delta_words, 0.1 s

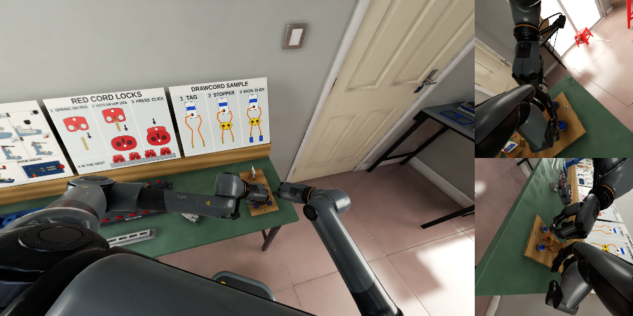R 204 600 331, 16 82 55, -96 0 28, 5, tips 17 31 108, 25 62 109, 6 43 75, -13 40 67. L 83 616 294, 5 99 11, -97 8 -23, 0, tips 16 -39 107, 24 -49 108, 6 -45 63, -14 -43 57. Base. Head 15 49. Camera 1456, 0 75 66, 100 0 0

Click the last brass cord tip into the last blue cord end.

R away 1 tipaway 0 open 1t500499500i500500500m500500500r500500500 L left 2 down 7 away 2 tipaway 0t502489494i499510494m500500500r500500500 B500500500
